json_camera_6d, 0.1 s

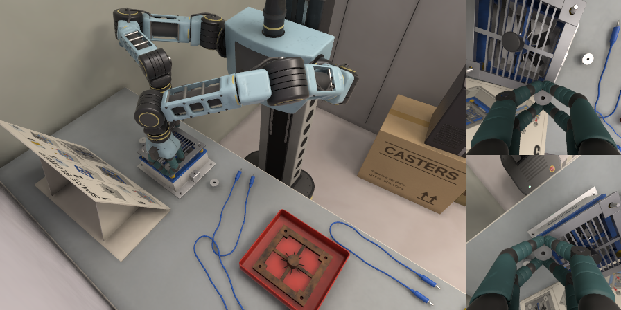R -198 -101 976, 3 63 78, 30 74 -60, 0, tips 19 -5 131, 19 7 131, -19 5 131, -19 -8 130. L -179 33 868, 3 62 78, 93 26 -24, 0, tips 19 5 131, 19 -8 131, -19 -7 131, -19 6 131. Base. Camera 806, -3 -62 -78
{"right": {"position": [-0.198, -0.101, 0.976], "rotation": [0.953, -0.253, 0.166, 0.301, 0.737, -0.605], "gripper": 0.000, "thumb": [0.019, -0.005, 0.131], "index": [0.019, 0.007, 0.131], "middle": [-0.019, 0.005, 0.131], "ring": [-0.019, -0.008, 0.130]}, "left": {"position": [-0.179, 0.033, 0.868], "rotation": [0.356, -0.740, 0.571, 0.934, 0.263, -0.242], "gripper": 0.000, "thumb": [0.019, 0.005, 0.131], "index": [0.019, -0.008, 0.131], "middle": [-0.019, -0.007, 0.131], "ring": [-0.019, 0.006, 0.131]}, "base": [0.000, 0.000, 0.000]}

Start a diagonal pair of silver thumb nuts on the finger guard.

{"right": {"position": [-0.198, -0.100, 0.978], "rotation": [0.953, -0.253, 0.166, 0.301, 0.738, -0.604], "gripper": 0.000, "thumb": [0.019, 0.000, 0.130], "index": [0.019, 0.000, 0.129], "middle": [-0.019, 0.000, 0.129], "ring": [-0.019, -0.004, 0.129]}, "left": {"position": [-0.178, 0.035, 0.870], "rotation": [0.357, -0.739, 0.571, 0.934, 0.264, -0.242], "gripper": 0.000, "thumb": [0.018, 0.001, 0.129], "index": [0.019, -0.002, 0.129], "middle": [-0.019, -0.003, 0.129], "ring": [-0.019, 0.002, 0.129]}, "base": [0.000, 0.000, 0.000]}
